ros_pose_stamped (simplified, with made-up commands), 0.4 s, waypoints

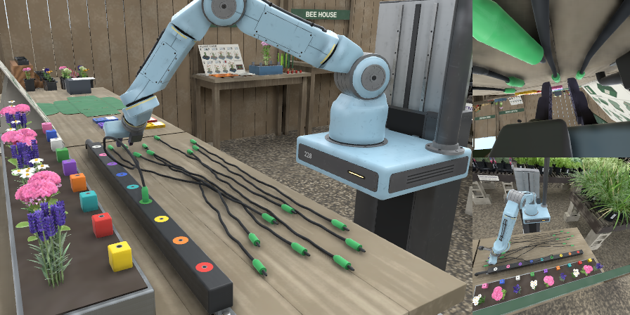R 584 -388 25, 2 -68 -73, 100 2 1, 24. Base. Camera 886 800 352, -47 -83 -30, -87 49 0
pose: {position: {x: 0.5845, y: -0.3877, z: 0.0254}, orientation: {x: 0.653, y: 0.664, z: -0.252, w: 0.263}}
gripper: {position: 0.0240}
base: {forward: 0.0000, left: 0.0000, turn_left: 0.000}

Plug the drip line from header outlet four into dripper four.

pose: {position: {x: 0.5838, y: -0.3902, z: 0.0125}, orientation: {x: 0.650, y: 0.663, z: -0.257, w: 0.268}}
